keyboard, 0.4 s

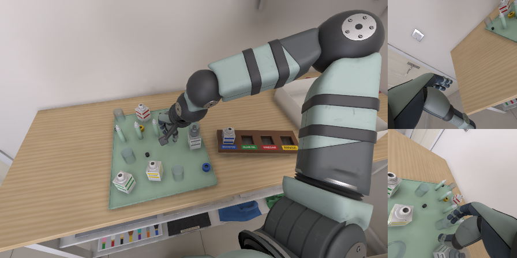R -74 439 365, 1 100 1, -65 0 76, 33, tips 13 16 105, 19 62 106, 5 63 105, -8 34 55. L -493 394 83, 0 100 0, 54 0 -84, 81, tips 13 10 103, 18 -89 104, 3 -89 105, -11 -90 102. Base. Head -33 48. Camera 597, 0 75 66, 100 0 0

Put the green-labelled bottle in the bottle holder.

R> a92 f8 s59 q13
